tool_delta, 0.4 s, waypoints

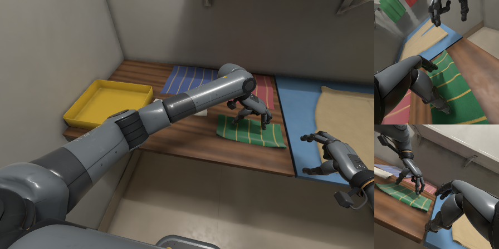R 364 449 253, -18 85 49, 17 -46 87, 78, tips 17 -1 123, 28 94 125, 6 94 124, -13 40 67. L 244 503 420, 1 100 -2, -99 2 13, 96, tips 17 13 122, 29 -102 125, 6 -107 124, -13 -41 67. Base. Head 11 50. Camera 547, 0 77 64, 100 0 0

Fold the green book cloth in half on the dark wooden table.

R500500500500500500499t500501500i500500500m500500500r500500500 L505493517503499512500t500500499i500497499m500500500r500500500 B500500500
